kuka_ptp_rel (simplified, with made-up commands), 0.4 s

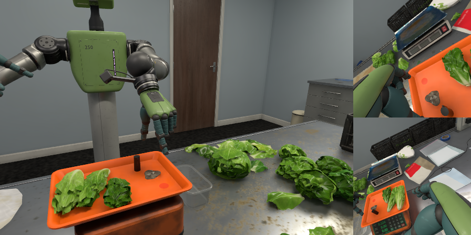R joints 40 52 -12 110 66 -76 79, 584 -271 359, 24 77 -60, 88 -43 -21, 96, tips 15 -12 123, 21 106 124, 4 106 125, -13 107 122, -28 104 102. L joints 76 -1 -55 37 28 -70 44, 787 48 206, 1 0 -100, -98 -18 -1, 70, tips 18 13 123, 15 -102 125, 6 -43 78, -10 -40 69, -22 -38 63. Camera 1305 -122 436, -88 39 -28, 41 91 1

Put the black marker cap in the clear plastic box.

L: PTP_REL {A1 -2.70, A2 2.55, A3 0.78, A4 6.56, A5 -0.86, A6 -1.06, A7 4.80}
L: GRIP(52.7)
L: SET_thumb({thumb_x -1.3, thumb_y -13.3, thumb_z 1.2})
L: SET_index({index_x 0.1, index_y 15.5, index_z 2.2})
L: SET_middle({middle_x 0.1, middle_y -0.6, middle_z -1.5})
L: SET_ring({ring_x -0.1, ring_y 0.2, ring_z -2.3})
L: SET_little({little_x 0.1, little_y -0.5, little_z -2.7})
